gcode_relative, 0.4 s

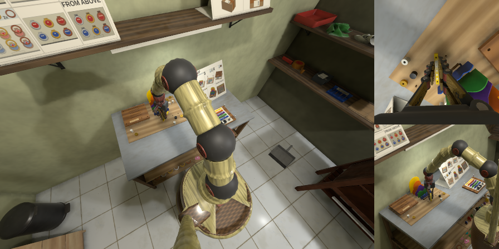R 642 31 49, 1 0 -100, 75 66 0, 9. Base. Camera 40 159 868, 46 -26 -85, -49 -87 0

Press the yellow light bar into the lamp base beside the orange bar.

G91 G1 X-0.2 Y-0.1 Z11.9 A0.0 B0.0 C0.0 S0.0
